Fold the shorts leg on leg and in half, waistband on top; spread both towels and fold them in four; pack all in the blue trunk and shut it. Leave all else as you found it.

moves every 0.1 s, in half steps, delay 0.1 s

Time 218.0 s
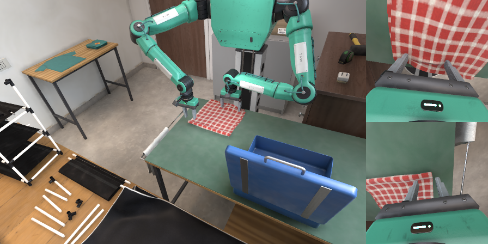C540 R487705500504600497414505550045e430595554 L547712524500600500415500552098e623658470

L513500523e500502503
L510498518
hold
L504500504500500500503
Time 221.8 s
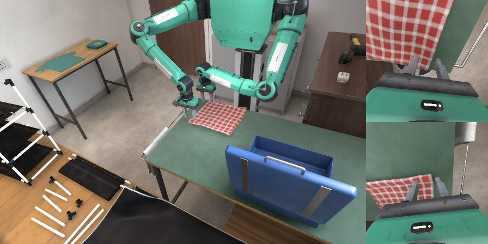C540 R487705500504600497414505550045e430595554 L513706539504600497413505550045e585661485

R519498497501500501513
R530498494501500501500
R537498493501500501511
R544498492501502501500
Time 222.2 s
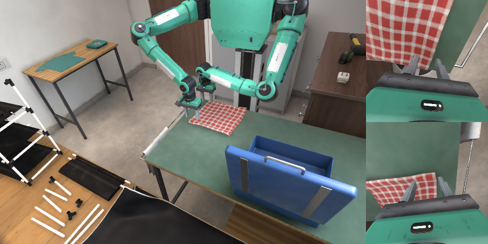C540 R491705499503600498414504550068e432595551 L513706539504600497413505550045e585661485

R548498494503502503511
R548498494
R548500494503500503510
R548500494
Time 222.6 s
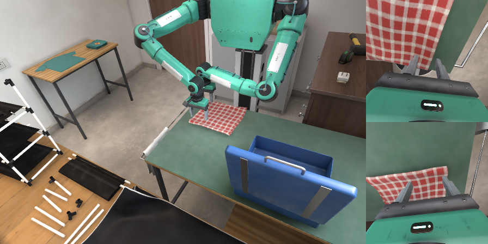C540 R500704498502600499414502551090e437597544 L513706539504600497413505550045e585661485

R551500494501502501506
R554502494501502501500e536510462
R557506494501500501506
R554510497
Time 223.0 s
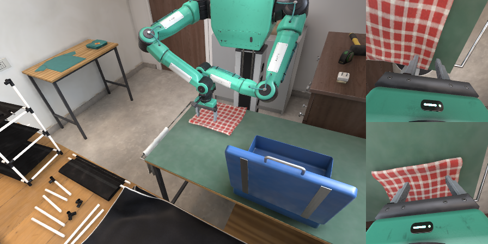C540 R511705496500600501415500552102e443599537 L513706539504600497413505550045e585661485

R545516499
R527522500
R510526499
R503524500
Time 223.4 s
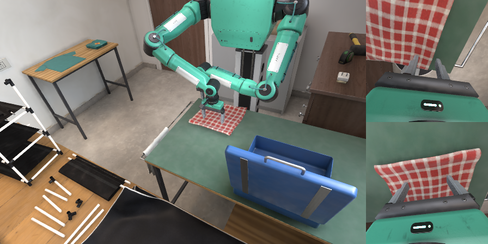C540 R519709496500600501414499552102e450604531 L513706539504600497413505550045e585661485

R501520501
hold
R501502501
hold
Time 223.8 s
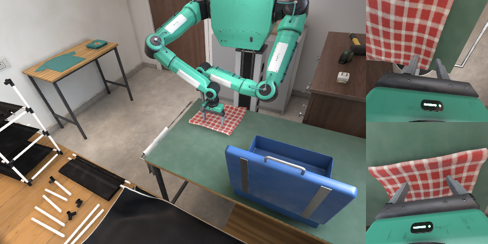C540 R519713496500600501414500552102e451607531 L513706539504600497413505550045e585661485

hold
hold
R501500501
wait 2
R503500500
hold
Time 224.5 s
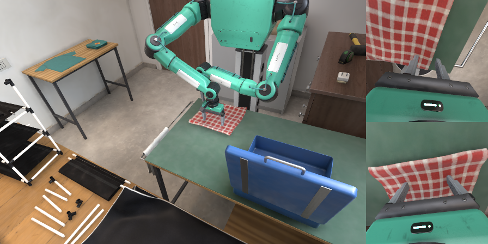C540 R519713496500600501414500552102e451607531 L513706539504600497413505550045e585661485

R501500501
hold
R501500501
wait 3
R499498499
R499498496
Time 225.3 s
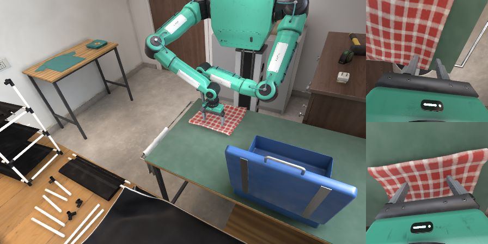C540 R519714496500600501414500552102e451607531 L513706539504600497413505550045e585661485

R496498493
R495498491
R493498490
R496498490497500500500
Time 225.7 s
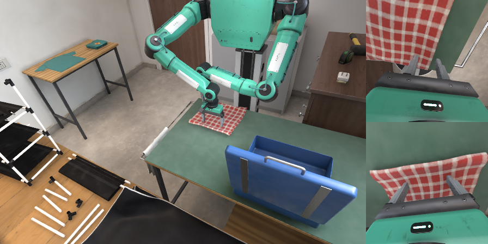C540 R518714494500600501414500552102e451607531 L513706539504600497413505550045e585661485

R496498490
R495498491
R496498493
R497498494
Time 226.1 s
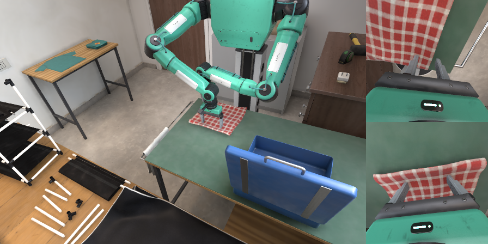C540 R516714492500600500414500552102e450607531 L513706539504600497413505550045e585661485

hold
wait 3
R501500501
hold
R501502501
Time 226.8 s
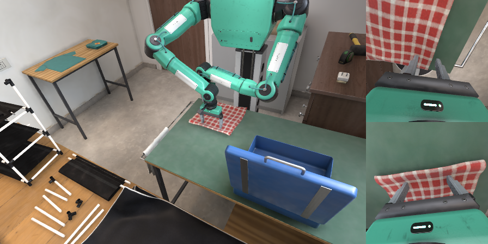C540 R516714491500600500414500552102e450607531 L513706539504600497413505550045e585661485

hold
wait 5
R500500500
R500500497
R499500496
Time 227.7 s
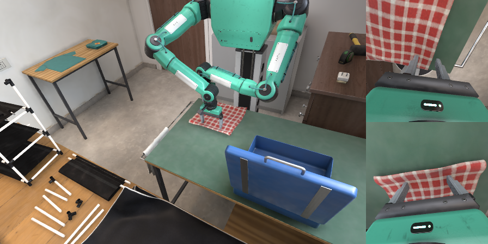C540 R516714491500600500414500552102e451607531 L513706539504600497413505550045e585661485

R496500493
R495500491
R495500488
R495500488
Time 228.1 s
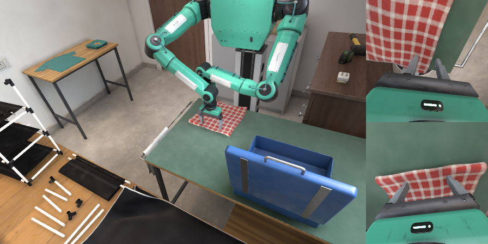C540 R515714490500600500414500552102e451607531 L513706539504600497413505550045e585661485

R494500487
R492500488
R493500490
R495500488
